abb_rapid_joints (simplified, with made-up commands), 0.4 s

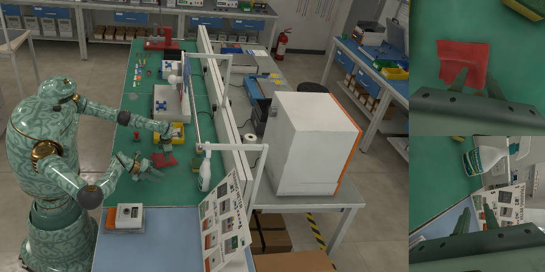R joints 104 52 -103 129 48 -89 30, 578 -198 969, 87 0 -50, 50 -2 87, 30. L joints 77 7 -54 62 96 -132 100, 621 96 855, 4 6 -100, 19 -98 -5, 42. Torso joints 246. Base. Camera 538 -1417 2107, 15 80 -58, 99 -12 9
T_ROB_R: MoveAbsJ [103.9,51.7,-103.1,129.2,48.2,-88.9,29.6], v10, fine, tool0;
T_ROB_R: g_MoveTo 30.1;
T_ROB_L: MoveAbsJ [77.3,6.9,-53.7,61.9,95.9,-132.3,100.1], v10, fine, tool0;
T_ROB_L: g_MoveTo 41.5;
Set_torso [245.9];
Set_base [0.0,0.0,0.0];

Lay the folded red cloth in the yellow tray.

T_ROB_L: MoveAbsJ [78.4,5.1,-54.5,58.9,95.5,-131.6,107.9], v30, fine, tool0;
Set_base [-0.1,-0.1,0.0];
